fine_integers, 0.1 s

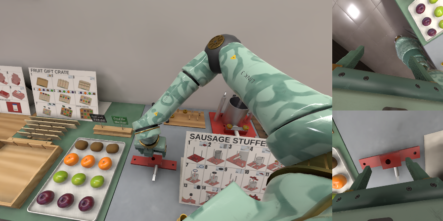R 396 -135 98, 13 -9 -99, -62 -79 -1, 85. L 301 443 342, 1 0 -100, 0 -100 0, 110. Base. Camera 116 -41 626, 63 -36 -69, -49 -87 0
39649,-13519,9817,29242,-10078,2280,8472,30085,44272,34228,31376,-10,80,11000,0,0,0

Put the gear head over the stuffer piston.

39272,-13617,8680,29290,-9952,2279,8472,30089,44271,34232,31377,-10,84,11000,-1,5,3
